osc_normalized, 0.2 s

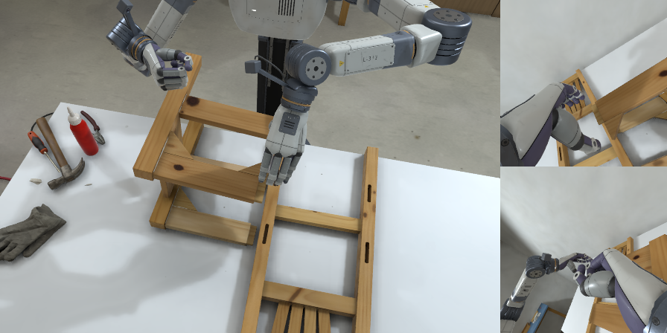R 494 -108 1257, -12 99 -1, 99 12 -2, 0, tips 35 65 102, 21 42 63, 5 40 64, -10 38 59, -22 37 54. L 636 86 1163, -2 -16 -99, -100 0 2, 84, tips 15 3 124, 21 -96 125, 4 -97 126, -13 -97 121, -27 -94 107. Base. Camera 1133 150 1887, -54 -12 -83, -22 98 0

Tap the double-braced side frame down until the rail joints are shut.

[0.004, 0.000, -0.521, 0.000, 0.000, 0.000, 1.00, 0.000, 0.000, 0.000, 0.000, 0.000, 0.000, 0.000, 0.000, 0.000, 0.000, 0.000, 0.000, 0.000, 0.000, 0.000, 0.000, 0.000, 0.000, 0.000, 0.000, 0.000, -0.75, 0.000, 0.000, 0.000, 0.000, 0.000, 0.000, 0.000, 0.000, 0.000, 0.000, 0.000, 0.000, 0.000, 0.000, 0.000, 0.000, 0.000, 0.000]
